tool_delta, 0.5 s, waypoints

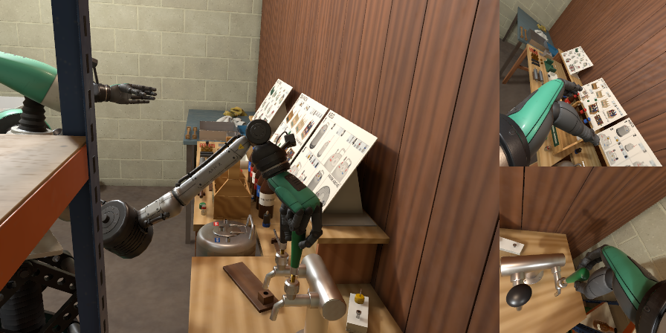R 119 376 708, -2 100 0, 82 1 -57, 19, tips 14 29 124, 23 64 125, 6 62 125, -10 44 56, -22 42 51. L -357 217 1456, 99 8 -8, -7 -2 -100, 96, tips 15 12 123, 21 -106 124, 4 -106 125, -13 -107 122, -28 -104 102. Base. Camera 1494, 2 31 95, 100 -6 0

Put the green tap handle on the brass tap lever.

R495502499500501569485t501505499i500496499m500499499r500500500l500500500 L500500500 B500500500
